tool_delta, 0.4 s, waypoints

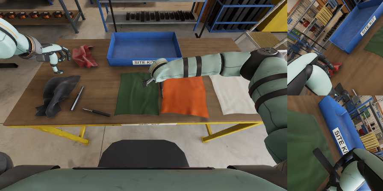R 60 488 402, 19 98 6, -30 0 95, 3, tips 14 27 91, 15 47 92, 6 38 53. L -306 313 326, 0 100 0, -10 0 -100, 35, tips 13 -5 96, 13 -70 94, 5 -36 63. Base. Head 0 55. Camera 557, 0 86 52, 100 0 0

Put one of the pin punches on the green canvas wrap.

R564475498507497536497t502511495i502489494m500500500 L543556595500500517482t500488495i500511497m500500500 B500500500
